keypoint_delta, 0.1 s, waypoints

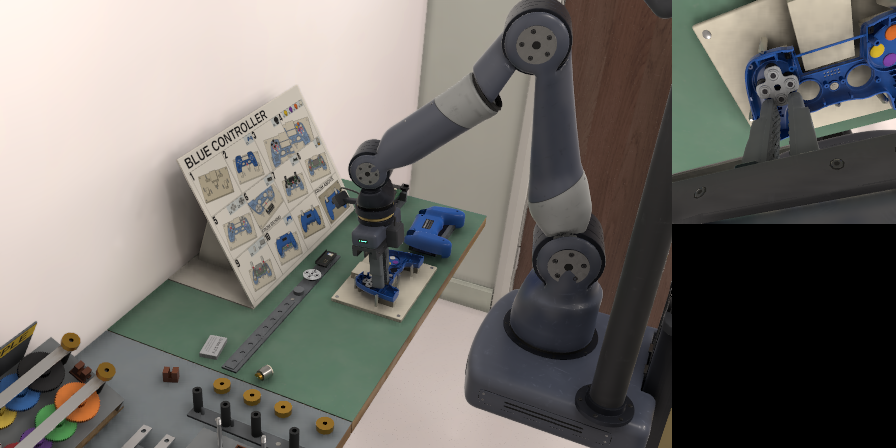R 110 813 1178, 12 99 -6, 45 -1 89, 11. Base. Camera 858, 2 51 86, 100 -4 0

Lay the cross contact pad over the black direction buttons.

R499501500501501504497501496 B500500500
